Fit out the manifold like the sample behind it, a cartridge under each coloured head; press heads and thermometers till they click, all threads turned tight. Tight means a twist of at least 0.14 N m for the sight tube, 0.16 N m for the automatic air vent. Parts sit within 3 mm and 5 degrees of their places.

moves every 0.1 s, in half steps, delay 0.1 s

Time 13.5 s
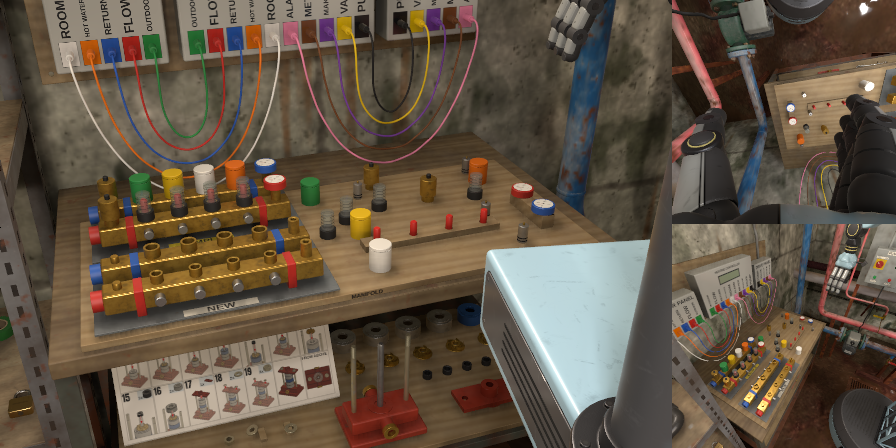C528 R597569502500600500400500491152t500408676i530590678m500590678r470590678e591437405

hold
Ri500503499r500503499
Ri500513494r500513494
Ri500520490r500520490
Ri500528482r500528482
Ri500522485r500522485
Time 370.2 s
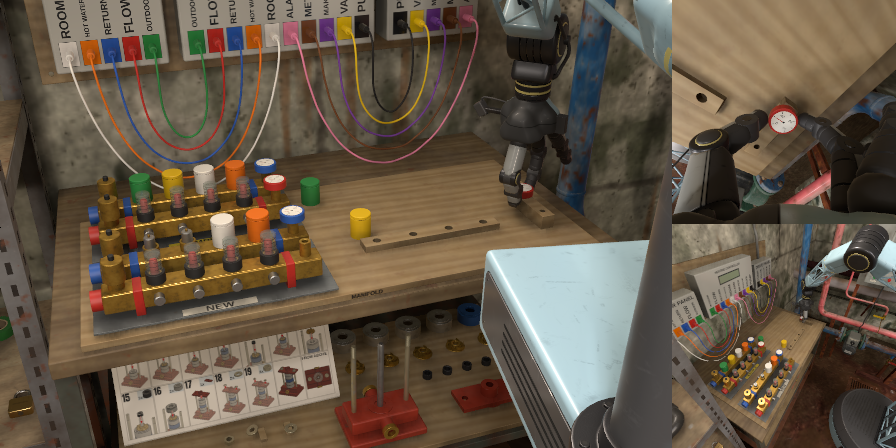C528 R580648549503600504560495580040t500466676i530624657m500529678r470625657e539508464

Rt500505499m500491497r500499501
Rt500519494i500495505m500471488r500494505
Rt500531487i500493506m500454475r500493506
Rt500535484i500493506m500450471r500492506
Rt500535484i500492506m500450471r500492506
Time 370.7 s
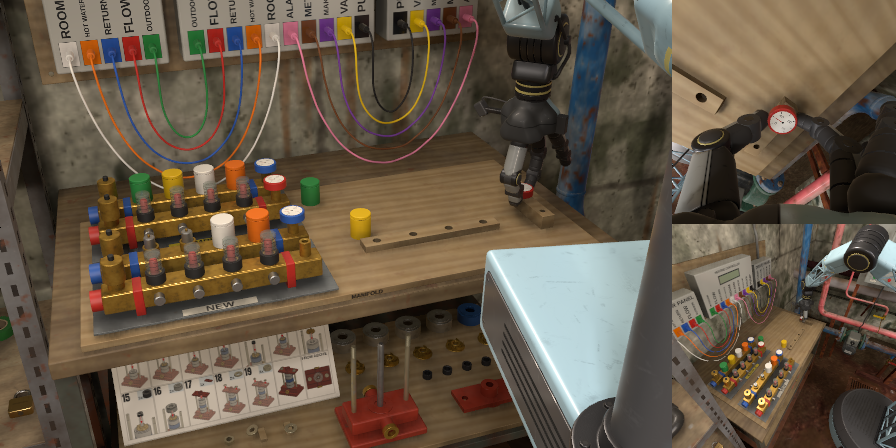C528 R580648549503600505560495580033t500469676i530621660m500525678r470620660e539507464

Ri500492506r500492506
Rt500534485i500492506r500492505
R500498500i500492505r500492505
R500490500i500492505r500492505
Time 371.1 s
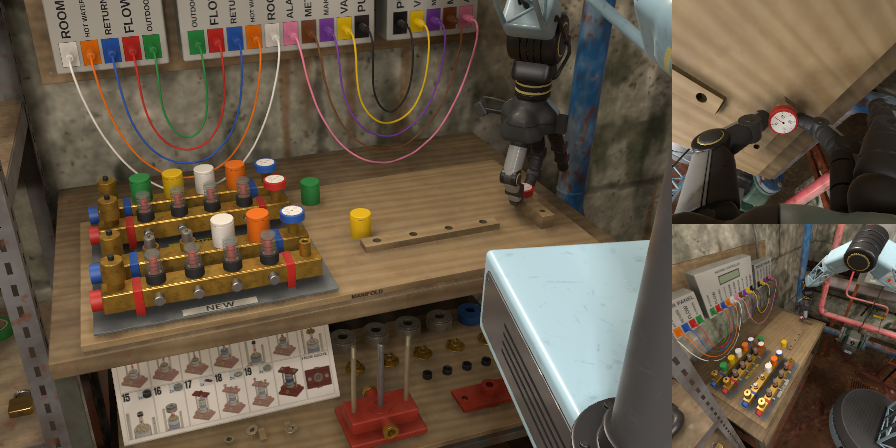C528 R580648549503600505560495580032t500470675i530612667m500525677r470611667e539507464

R497480497i500494504r500492505
R485456490i500493504r500492505
R468434479i500496502r500492504
R436424460
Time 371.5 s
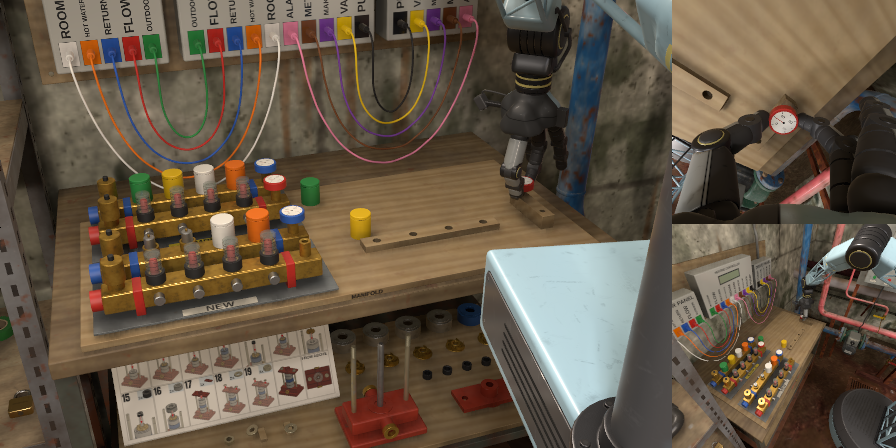C528 R579643549503600505560494580032t500471675i530604673m500526677r470602673e539504462

R416430447i500498501e441442431
R400456437i500497501r500497501
R388482430
R385494426
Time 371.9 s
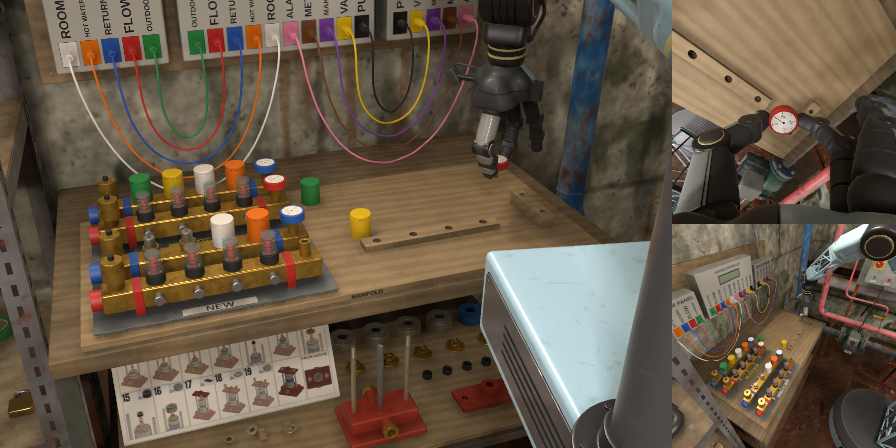C528 R562630538503600505560494580032t500471675i530600674m500526677r470596676e528491448

R386498429i500497501e433482430
R387500427e433488430
R384502428
R384500428
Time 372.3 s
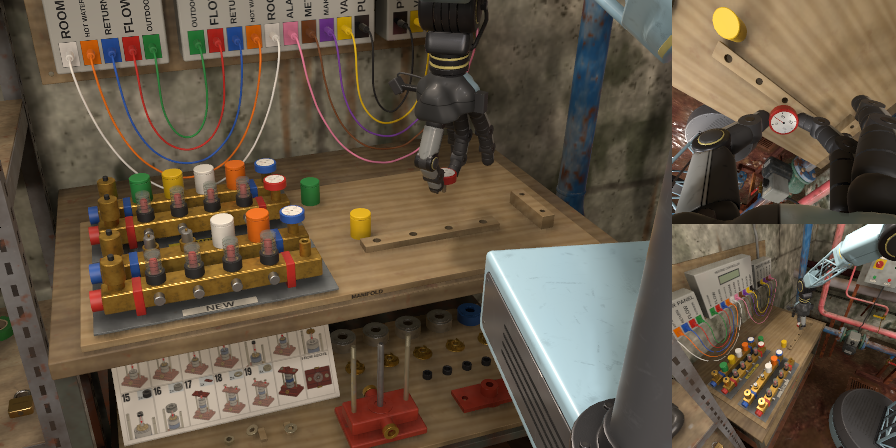C528 R537629522503600505560494580032t500471675i530596676m500526677r470594676e514486432

R387500427
R387500427e448498426
R386500429e447504423
R388500430
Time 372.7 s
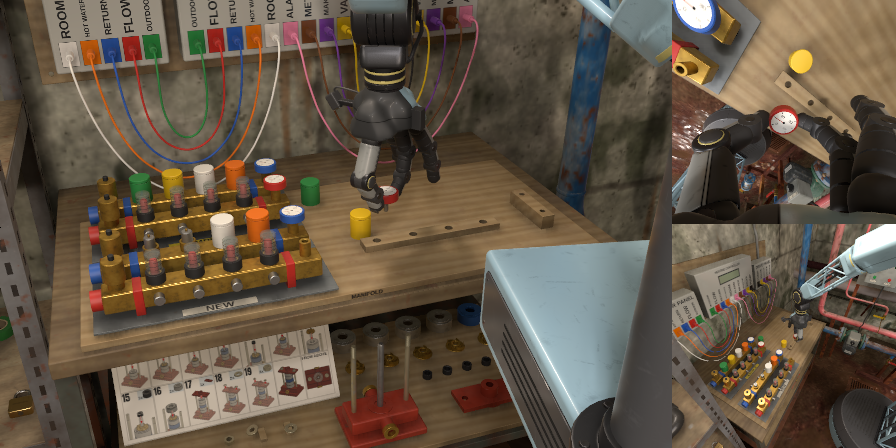C528 R512629506503600505560494580032t500471675i530595676m500526677r470594676e502483416

R395500433
R412500446
R431500458
R458500475e483506472
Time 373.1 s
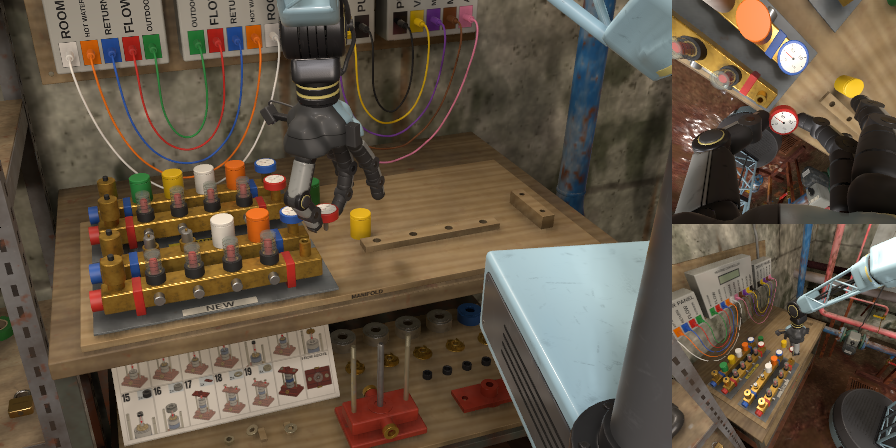C528 R490629492503600505560494580032t500471675i530595676m500526677r470594676e494484401

R481500488
R495500496
hold
hold
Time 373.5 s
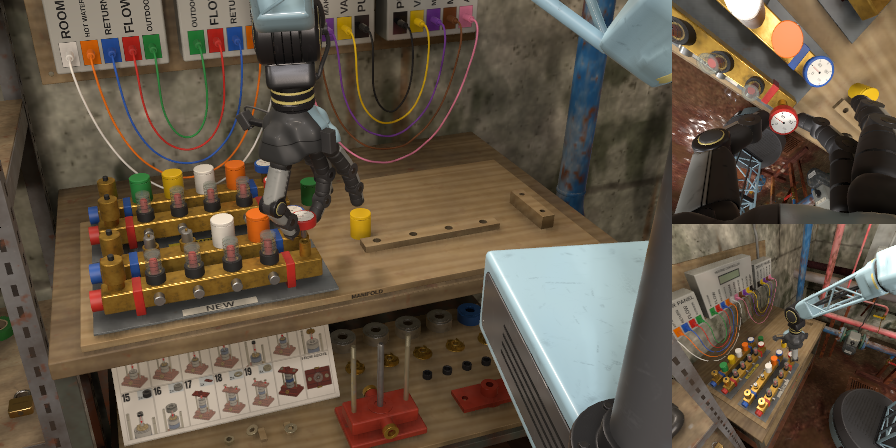C528 R483629488503600505560494580032t500471675i530595676m500526677r470594676e491485397

hold
R500500500
R500502500
R502506501
R502508501
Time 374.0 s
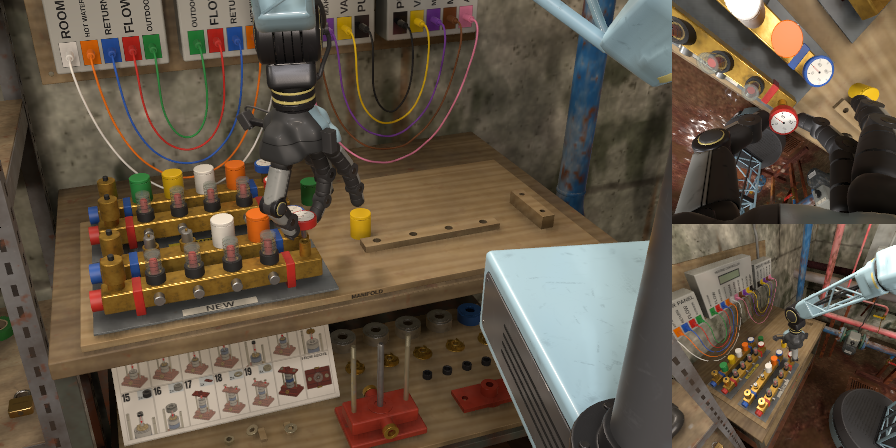C528 R483629488503600505560495580032t500471675i530595676m500526677r470594676e491485397

R500510500
R500510500
R500510500
R500508500
